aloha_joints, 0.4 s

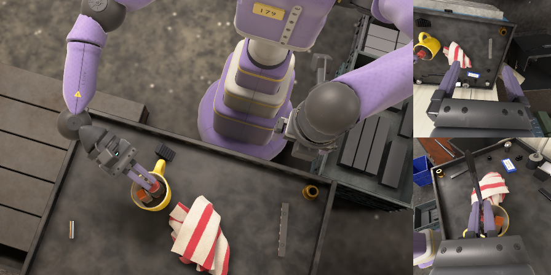R joints 84 48 -94 58 -17 58 -91, 488 -160 157, 33 87 -36, 94 -35 0, 5. L joints 139 21 -115 74 -48 97 -134, 369 83 320, 0 0 -100, 0 100 0, 68. Torso joints 473. Camera 557 -18 976, -22 -7 -97, -29 96 0
[2.421, 0.371, -2.013, 1.297, -0.838, 1.697, -2.339, 1.00, 1.465, 0.844, -1.636, 1.008, -0.302, 1.011, -1.584, 0.08, 0.473]

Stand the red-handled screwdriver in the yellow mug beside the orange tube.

[2.421, 0.371, -2.013, 1.298, -0.838, 1.697, -2.339, 1.00, 1.399, 0.816, -1.617, 0.957, -0.292, 1.015, -1.644, 0.00, 0.473]
